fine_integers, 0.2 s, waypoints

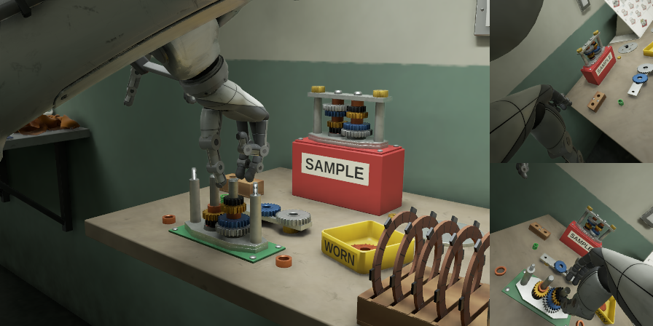R 520 155 109, 0 0 -100, 92 39 0, 34, tips 14 25 134, 26 76 135, 6 76 135, -11 44 69. L 500 480 189, 0 0 -100, -100 0 0, 104, tips 9 10 133, 25 -112 135, 6 -113 135, -11 -113 131. Camera 236 -559 303, 38 90 -23, 92 -39 -1
51975,15455,10937,-17393,-26146,2,3411,1446,2541,13380,2565,7569,13518,643,7576,13535,-1084,4405,6937,50041,47984,18911,22190,-22189,-6,10370,877,990,13309,2490,-11247,13484,646,-11256,13531,-1139,-11325,13129

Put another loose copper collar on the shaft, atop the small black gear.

52546,13792,13525,-17391,-26138,28,2999,1447,2946,13330,2564,7359,13518,643,7361,13485,-1087,4387,7098,50025,47969,18930,22198,-22203,-5,10370,877,990,13309,2490,-11247,13484,646,-11256,13531,-1139,-11325,13128
